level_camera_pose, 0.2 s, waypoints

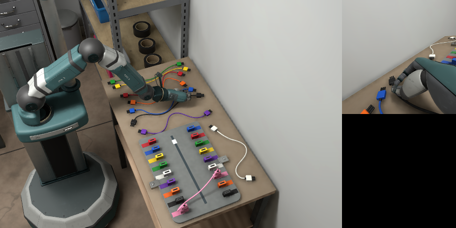R 75 1391 1317, 45 54 71, 84 0 -54, 0, tips 15 38 123, 16 56 125, 6 44 73. Base. Camera 1434, 0 76 65, 100 0 0
R519848579545554571584500446000t500500500i500500500m500500500 B500500500

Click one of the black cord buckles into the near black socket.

R519850584543554572586500448000t499498501i499503501m500500501
